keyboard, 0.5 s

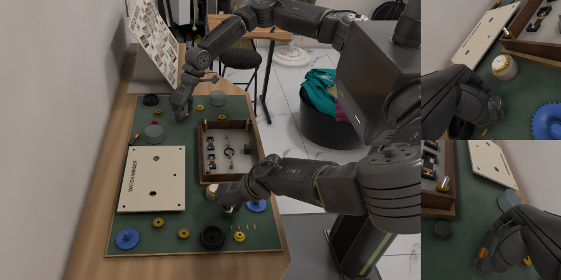R -71 694 894, 1 100 2, -60 2 -80, 31, tips 13 8 104, 13 67 105, 6 37 54, -8 35 49, -18 34 44. L 66 690 510, 0 100 0, 96 0 -29, 11, tips 13 -22 105, 13 -55 106, 6 -38 54, -8 -35 48, -18 -35 44. Base. Camera 1539, 2 67 75, 100 -3 0

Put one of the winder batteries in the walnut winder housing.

R> d2 f3 s2 q3 x15 L> x11
